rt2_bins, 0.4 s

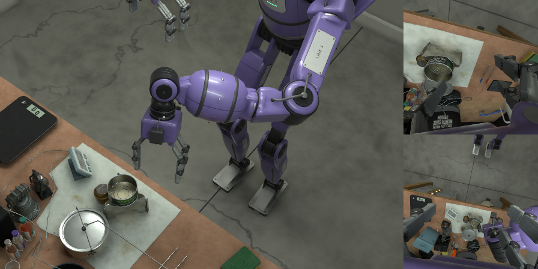R 514 -88 468, 0 0 -100, 0 100 0, 128. L 706 74 184, 33 17 -93, -44 90 0, 102. Camera 1345 662 1492, -49 -35 -80, -61 79 3

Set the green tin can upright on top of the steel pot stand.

1 128 128 128 128 128 128 0 128 128 128 128 128 128 51
